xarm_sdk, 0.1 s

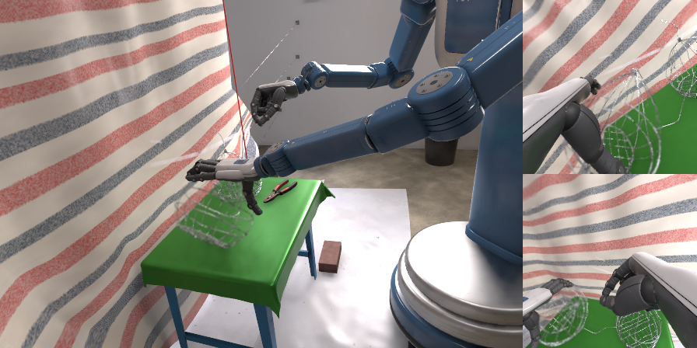R 606 -491 339, 66 35 -67, 66 -69 29, 0, tips 27 56 177, 30 72 173, 7 57 91, -14 54 83, -31 53 77. L 826 -324 172, 34 -32 -88, -59 66 -47, 136, tips 20 53 149, 28 -187 146, 6 -183 150, -17 -189 141, -43 -175 121. Camera 1090 710 741, -33 -84 -43, -90 41 -12
right.set_servo_cartesian([605.8, -491.1, 338.9, 156.6, -43.1, 60.2])
right.set_gripper_position(0)
right.move_thumb(26.9, 56.2, 176.7)
right.move_index(30.3, 71.8, 173.2)
right.move_middle(7.4, 57.1, 90.9)
right.move_ring(-13.7, 53.5, 83.4)
right.move_little(-31.3, 53.3, 77.1)
left.set_servo_cartesian([825.9, -324.2, 172.0, -152.1, 1.9, -137.1])
left.set_gripper_position(850)
left.move_thumb(19.6, 52.6, 148.7)
left.move_index(28.0, -187.5, 145.6)
left.move_middle(6.0, -183.0, 150.3)
left.move_ring(-16.9, -189.2, 140.8)
left.move_little(-43.1, -175.5, 121.1)

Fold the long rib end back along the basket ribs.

right.set_servo_cartesian([605.0, -491.3, 339.6, 156.7, -43.1, 60.2])
right.move_thumb(28.0, 66.8, 173.0)
right.move_index(29.2, 63.2, 169.2)
right.move_middle(7.4, 57.1, 90.8)
right.move_ring(-13.8, 53.6, 83.4)
right.move_little(-31.0, 53.6, 77.0)
left.set_servo_cartesian([823.9, -321.8, 189.3, -152.2, 1.9, -137.2])
left.move_thumb(20.6, 52.6, 148.8)
left.move_index(28.9, -185.5, 146.6)
left.move_middle(6.0, -184.6, 148.7)
left.move_ring(-17.9, -188.0, 141.8)
left.move_little(-44.2, -179.3, 116.3)
